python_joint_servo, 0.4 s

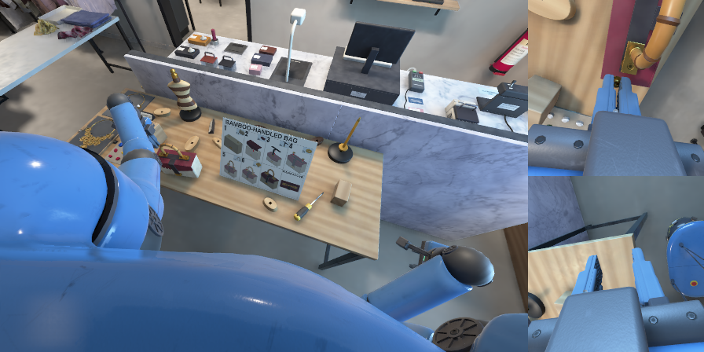R joints 40 -11 139 0 -110 55, 314 -413 1064, 23 -20 -95, -97 6 -24, 39. L joints 50 48 46 3 -97 -130, 478 671 1026, 2 -7 -100, -99 -17 0, 7. Torso joints 810. Base. Head 18 60. Camera 94 21 1719, 47 15 -87, 31 -95 0
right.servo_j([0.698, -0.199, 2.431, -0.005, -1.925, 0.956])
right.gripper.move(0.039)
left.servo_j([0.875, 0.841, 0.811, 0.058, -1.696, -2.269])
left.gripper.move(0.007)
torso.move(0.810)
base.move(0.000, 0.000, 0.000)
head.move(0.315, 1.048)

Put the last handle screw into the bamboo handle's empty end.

right.servo_j([0.697, -0.198, 2.431, -0.006, -1.925, 0.958])
left.servo_j([0.880, 0.761, 0.900, 0.053, -1.714, -2.275])
left.gripper.move(0.000)
head.move(0.313, 1.047)
